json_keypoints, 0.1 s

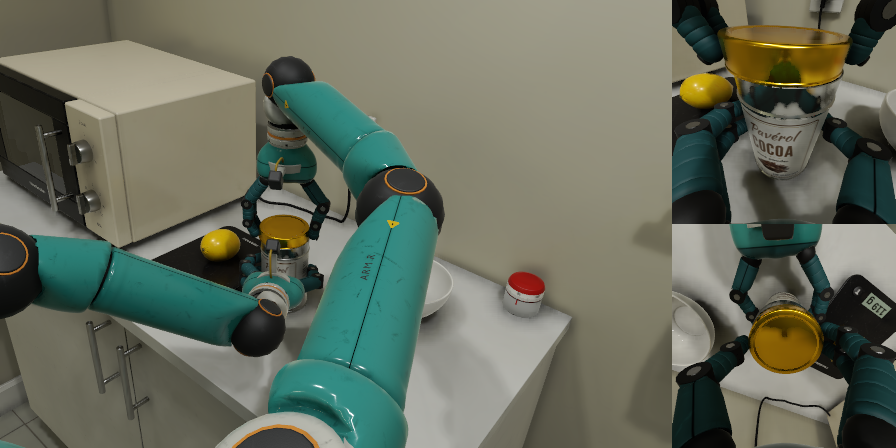R 654 -249 143, 0 0 -100, 20 98 0, 76, tips 0 -46 146, 12 47 147, -12 48 147. L 652 -249 67, 95 -18 -26, -18 -98 -1, 70, tips 0 44 145, 12 -42 146, -12 -43 146. Camera -133 -218 600, 86 -12 -49, -11 -99 6
{"right": {"points": [654.2, -249.4, 262.6, 644.3, -296.2, 142.5, 663.7, -201.7, 142.7], "thumb": [0.0, -46.0, 145.6], "index": [11.5, 47.2, 146.9], "middle": [-11.5, 48.0, 146.9]}, "left": {"points": [537.6, -227.5, 98.1, 643.4, -292.8, 67.2, 659.9, -204.7, 67.6], "thumb": [0.0, 44.3, 145.2], "index": [11.5, -42.2, 146.4], "middle": [-11.5, -42.7, 146.4]}}

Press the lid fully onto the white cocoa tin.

{"right": {"points": [654.2, -249.4, 257.6, 645.7, -288.9, 137.5, 662.2, -209.1, 137.7], "thumb": [0.0, -11.4, 137.9], "index": [11.5, 18.6, 143.1], "middle": [-11.5, 17.1, 141.9]}, "left": {"points": [537.5, -227.7, 98.1, 644.7, -285.6, 67.2, 658.5, -212.2, 67.5], "thumb": [0.0, 7.8, 135.5], "index": [11.5, -11.2, 139.6], "middle": [-11.5, -12.6, 140.4]}}
